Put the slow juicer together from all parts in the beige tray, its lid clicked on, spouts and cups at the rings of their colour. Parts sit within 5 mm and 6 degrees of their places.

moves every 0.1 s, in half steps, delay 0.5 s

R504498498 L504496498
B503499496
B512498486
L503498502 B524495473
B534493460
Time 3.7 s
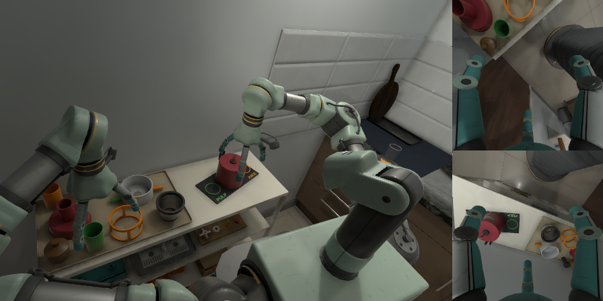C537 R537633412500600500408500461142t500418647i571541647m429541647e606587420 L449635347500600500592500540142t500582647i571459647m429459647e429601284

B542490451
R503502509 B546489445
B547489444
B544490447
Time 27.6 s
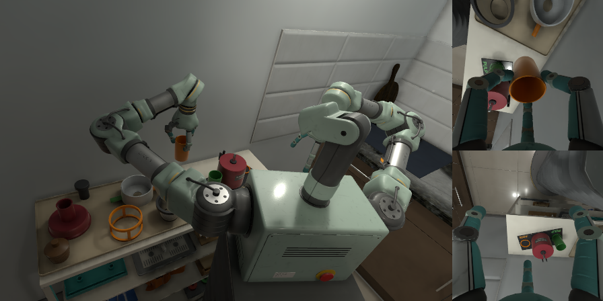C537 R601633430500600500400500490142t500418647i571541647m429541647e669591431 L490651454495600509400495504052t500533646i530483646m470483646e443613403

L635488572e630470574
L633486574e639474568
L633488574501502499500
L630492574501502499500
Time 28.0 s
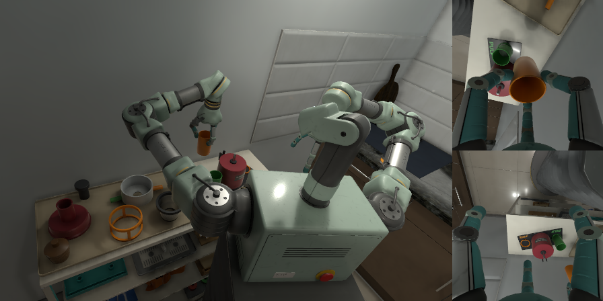C537 R601632430500600500400500490142t500418647i571541647m429541647e669591431 L508649464495600508400495505052t500533646i530483646m470482646e456611416

L626506573
L620522570500504500500
L604544561
L586564549
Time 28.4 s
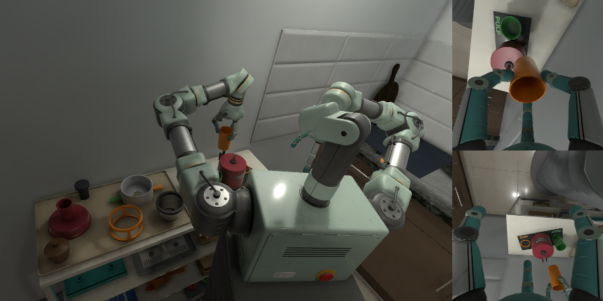C537 R601633430500600500400500490142t500418647i571541647m429541647e669591431 L529648476495600509400495506052t500533646i530483646m470482646e475607428

L561580534503502500500
L543590524
L526596513
L516600506501502499500
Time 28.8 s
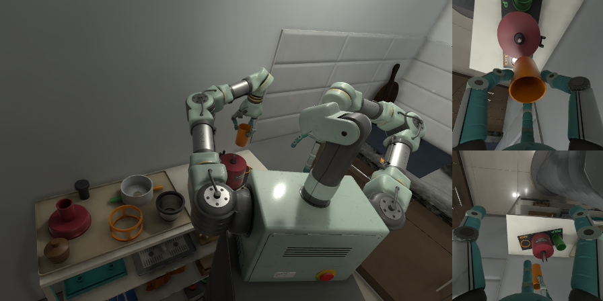C537 R601633430500600500400500490142t500418647i571541647m429541647e669591431 L549649488496600508400495508052t500533646i530483646m470482646e498605435

L506602500
L498602496
L493592493t500490498i485507495
L490576493500502500500
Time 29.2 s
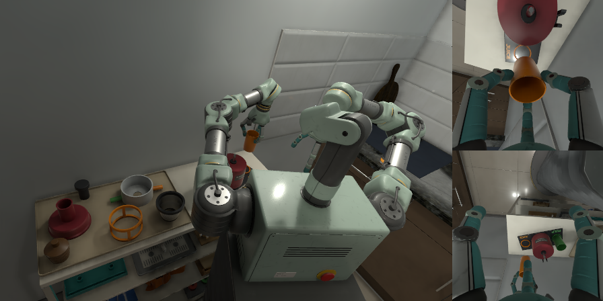C537 R601633430500600500400500490142t500418647i571541647m429541647e669591431 L560664494495600509401495509052t500533646i530483646m470482646e515614437

L493550493
hold
hold
hold
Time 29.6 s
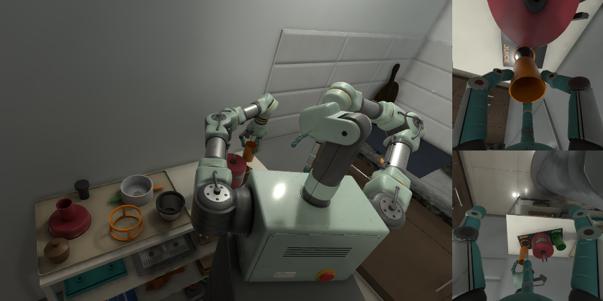C537 R601633430500600500401500490142t500418647i571541647m429541647e669591431 L561680495496600509401495510052t500533646i530483646m470482646e515624437

hold
hold
hold
hold
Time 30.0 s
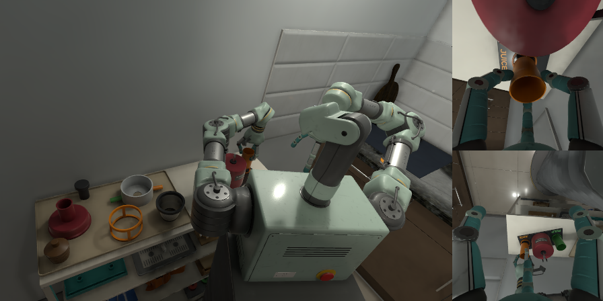C537 R601633430500600500400500490142t500418647i571541647m429541647e669591431 L560686494496600509401495510052t500533647i530483646m470482646e515628437

L493498496
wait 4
L496504496
L494510495
L494516495
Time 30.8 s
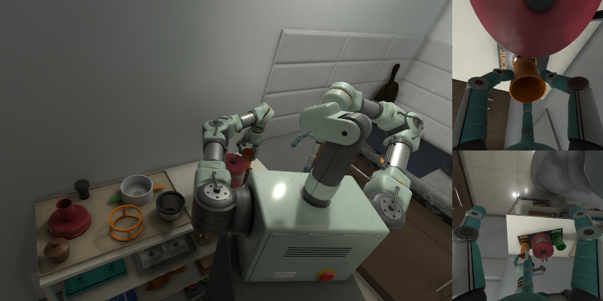C537 R601633430500600500400500490142t500418647i571541647m429541647e669591431 L560687494496600509401495510052t500533647i530483646m470482646e514629437

L495520493
L497520494
L498518496
L498512496
hold
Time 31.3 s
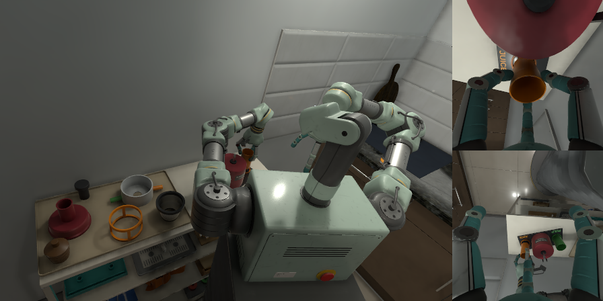C537 R601633430500600500401500490142t500418647i571541647m429541647e669591431 L559688494496600509401495510052t500533647i530483646m470482646e513630437

hold
hold
hold
Lt500495499i493504498m507504498
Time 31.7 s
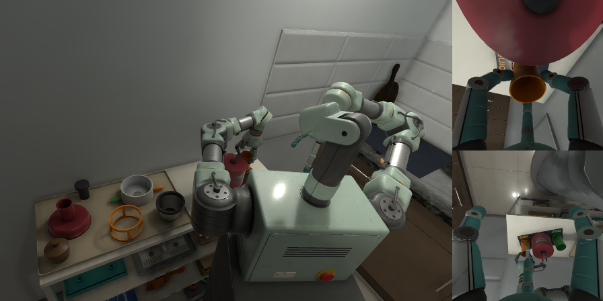C537 R601633430500600500401500490142t500418647i571541647m429541647e669591431 L559691494496600509401495510052t500533647i530483646m470482646e513632437

Lt500499500i499500500m501500500
Lt500501500i501499500m499499500
Lt500503500i502499500m498499500
Lt500504500i503498500m497498500
Lt500509500i507496500m493496500
Li505497500m494497500
Lm497499500
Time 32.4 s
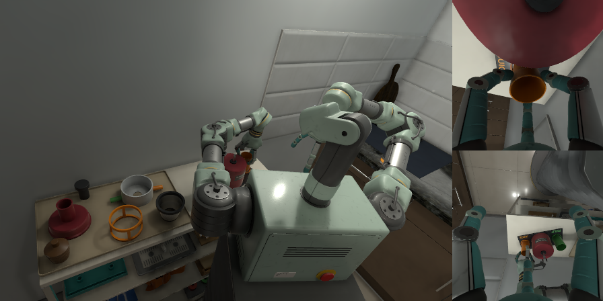C537 R601633430500600500400500490142t500418647i571541647m429541647e669591431 L559692494496600509401495510054t500534647i531482647m469482646e513632437

hold
hold
hold
hold
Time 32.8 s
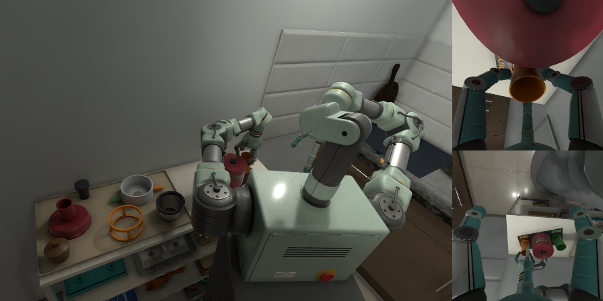C537 R601633430500600500400500490142t500418647i571541647m429541647e669591431 L559692494496600509401495510068t500542647i536479647m463478646e513632437

L497474497
L497448497499500499500t500504500i504498500m497498500
L493416496t500512500i511494500m489494500
L485394489497500497500t500520500i518490500m482490500
L464380480497500497500t500525500i522487500m478487500
L439378466t500521500i520488500m480488500
L410396453496500499500t500515499
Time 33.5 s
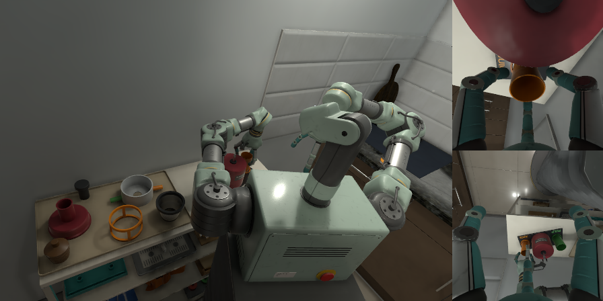C537 R601633430500600500400500490142t500418647i571541647m429541647e669591431 L559690494496600509401495510071t500544647i537478647m462478646e513631437

L389418441496500499500
L373446432496500499500
L365468428494500497500t500501500
L361486424t500499500
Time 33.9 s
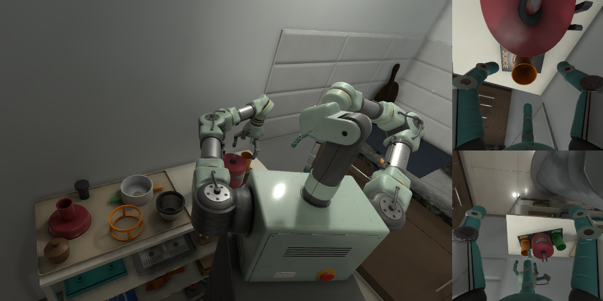C537 R601633430500600500400500490142t500418647i571541647m429541647e669591431 L556675493497600508401496510115t500567647i556467647m443468647e510623437

L362500422494500497500t500499500
L362510422
L364520421494500500500
L365526422494500500500
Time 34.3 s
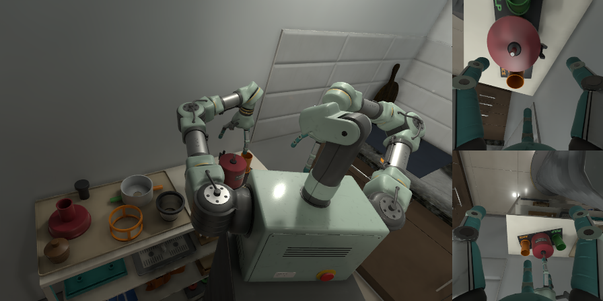C537 R601633430500600500401500490142t500418647i571541647m429541647e669591431 L537662483498600506401497511137t500577647i566462647m434462647e486614433

L365530422
L367532423496500499500
L368534422496500499500
L369534423
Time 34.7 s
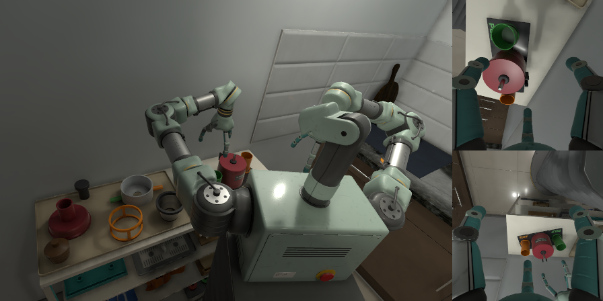C537 R601633430500600500401500490142t500418647i571541647m429541647e669591431 L518663473499600504401499511137t500576647i566461647m434462647e469615425

L369536423
L369538423
L369540423
L369542423
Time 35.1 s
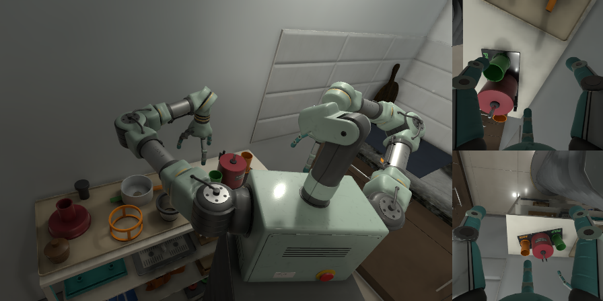C537 R601633430500600500401500490142t500418647i571541647m429541647e669591431 L494669459500600501401499511137t500576647i566461647m434462647e447619407

L371544425
L377548427
L385550433
L407550444
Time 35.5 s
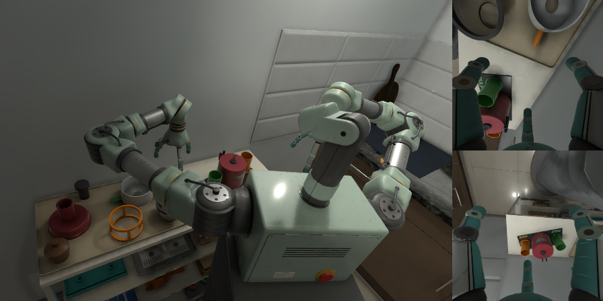C537 R601633430500600500401500490142t500418647i571541647m429541647e669591431 L474675448500600501401500511137t500576647i566461647m434462647e434622389

L432546459
L461532475
hold
L494506495
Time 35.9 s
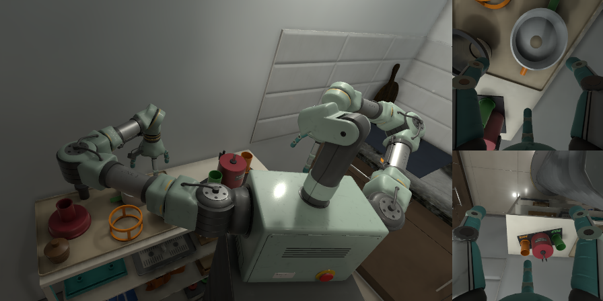C537 R601632430500600500400500490142t500418647i571541647m429541647e669591431 L454683437500600500401500511137t500576647i566461647m434462647e427623371

hold
hold
hold
hold
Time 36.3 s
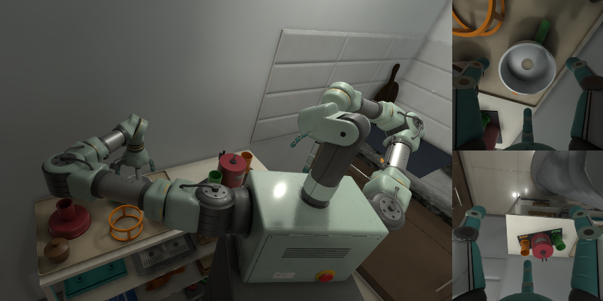C537 R601633430500600500401500490142t500418647i571541647m429541647e669591431 L445689432500600500401500511137t500576647i566461647m434462647e425624364

hold
L506496500
L508496500
hold
L506496500
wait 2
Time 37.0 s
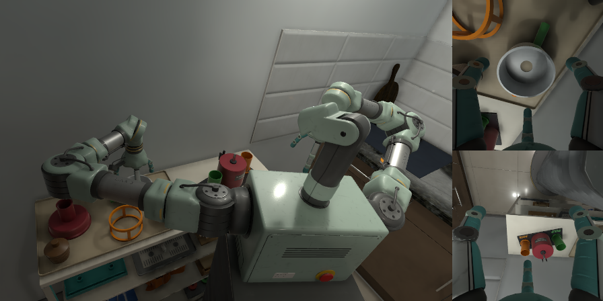C537 R601633430500600500400500490142t500418647i571541647m429541647e669591431 L445690431500600500401500511137t500576647i566461647m434462647e425624364

hold
L503510497
L504526498
L504540498
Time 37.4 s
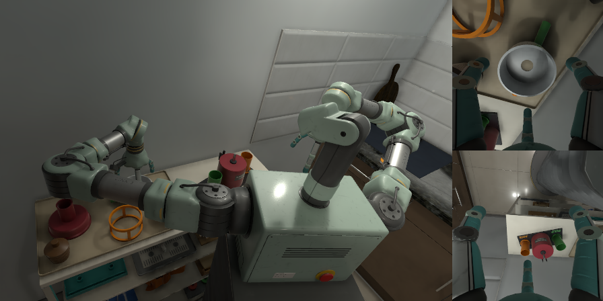C537 R601633430500600500401500490142t500418647i571541647m429541647e669591431 L445689432500600500401500511137t500576647i566461647m434462647e425624364

L503548497t500496500i497502500m504502500
L501548499t500495500
L503544497i497502500m504502500
L503530497t500497500i497502500m504502500
L503516497500500500500t500498500m504502500
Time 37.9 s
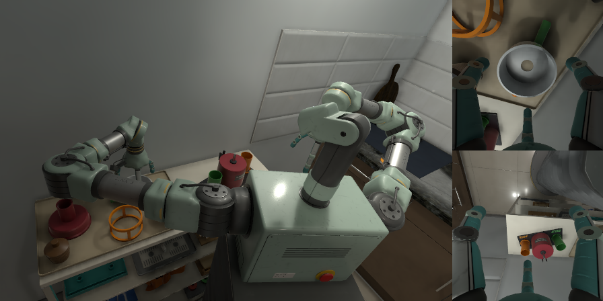C537 R601633430500600500400500490142t500418647i571541647m429541647e669591431 L445692432500600500401500511137t500576647i566461647m434462647e425625364

Lt500498500i497502500m504502500
Lt500498500i497502500m504502500
Lt500497500m504502500
Lt500497500i497502500m504503500
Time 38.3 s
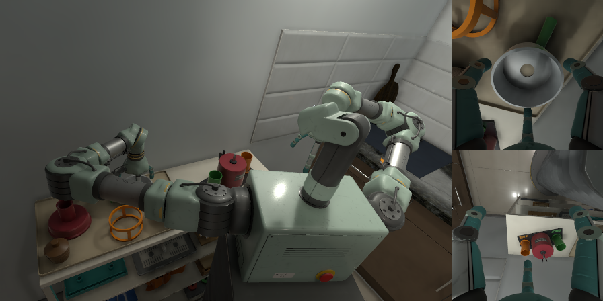C537 R601633430500600500400500490142t500418647i571541647m429541647e669591431 L445699432500600500401500511128t500572647i563463647m438464647e425627365

Lt500499500i501500500m500501500
Lt500495501i492504501m508505501
Lt500488501i484509501m517510501
Lt500483501i477513500m524513500
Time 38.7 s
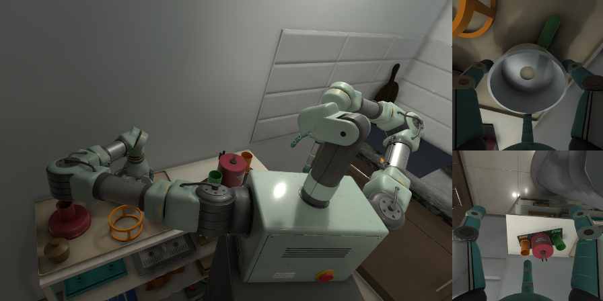C537 R601633430500600500400500490142t500418647i571541647m429541647e669591431 L446701432500600500401500511118t500568647i559466647m443467647e426628365

Li478512501m523513500
Li479512501
L501494499
L506478500
L513458504500498500500
L536440517500496500500
L562430530500494500500
L588426543500492500500
L603426551500490500500
L611428553500490500500
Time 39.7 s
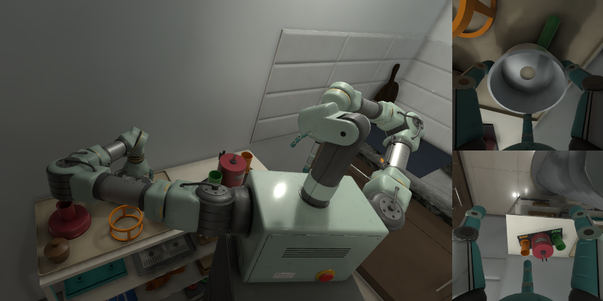C537 R601633430500600500400500490142t500418647i571541647m429541647e669591431 L446700432500600500401500511115t500566647i557467647m444468647e426628365

L617430553500490500500e540484602
L620432553500490500500e547480606
L621432552500488500500
L621434552500488500500
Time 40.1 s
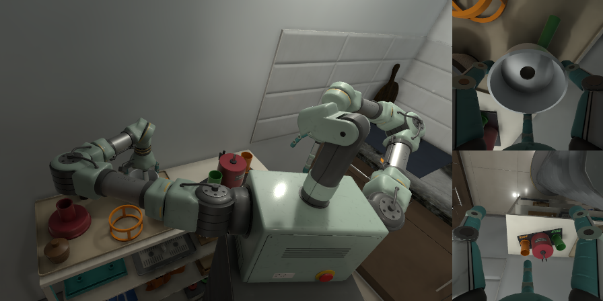C537 R601632430500600500401500490142t500418647i571541647m429541647e669591431 L455690437500600500400500507115t500566647i557467647m444468647e428626374

L622434550500488500500
L624436549500490500500
L624438549500490500500
L625438547501490499500
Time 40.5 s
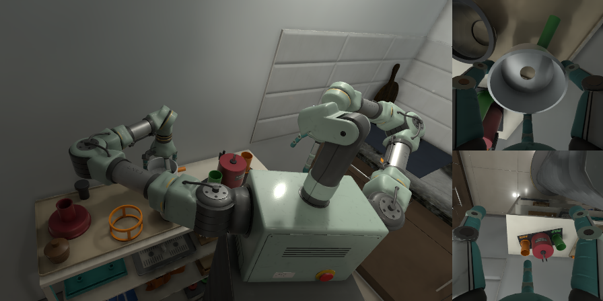C537 R601633430500600500400500490142t500418647i571541647m429541647e669591431 L470681444500600500400500502115t500566647i557467647m444468647e432625385

L625440547501488499500
L626442546501488499500
L628446547500488500500
L628450547500490500500
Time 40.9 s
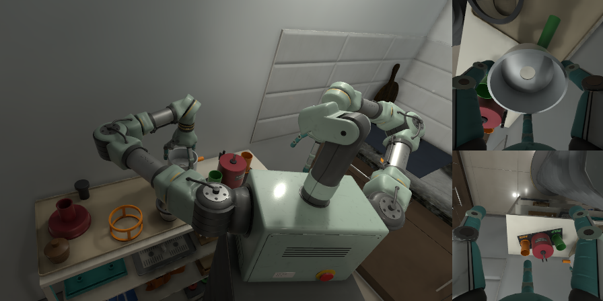C537 R601633430500600500400500490142t500418647i571541647m429541647e669591431 L491671454500600500400500495115t500566647i557467647m444468647e445620405

L629456548501490501500
L626468546501490501500
L622482542503490500500
L596504531501492499500
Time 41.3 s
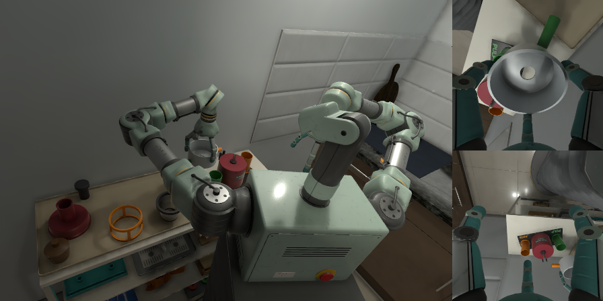C537 R601633430500600500400500490142t500418647i571541647m429541647e669591431 L508663461500600500401500490115t500566647i557467647m444468647e455617416

L565522521501494499500
L534522510
hold
hold
